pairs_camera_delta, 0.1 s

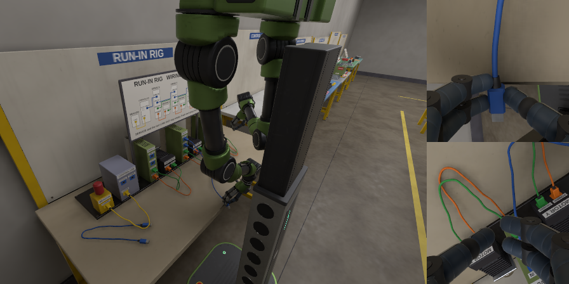R 144 -93 1377, -42 68 60, -83 -3 -55, 6, tips 0 -12 146, 12 11 146, -12 11 147. L 73 319 1108, -70 71 4, 50 46 73, 9, tips 0 13 144, 12 -13 146, -12 -13 146. Base. Camera 843, 5 -87 -50

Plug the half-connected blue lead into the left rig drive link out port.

R: position x=+0 y=+0 z=+0 grip=+1 thumb thumb_x=+0 thumb_y=+0 thumb_z=+0 index index_x=+0 index_y=+0 index_z=+1 middle middle_x=+0 middle_y=+0 middle_z=-1 | L: position x=-13 y=-27 z=-3 rotation rx=+2.8 ry=+1.7 rz=+1.3 grip=-9 thumb thumb_x=+0 thumb_y=-14 thumb_z=-6 index index_x=+0 index_y=+11 index_z=-5 middle middle_x=+0 middle_y=+13 middle_z=-5 | base forward=+0 left=+0 turn_left=+0.0
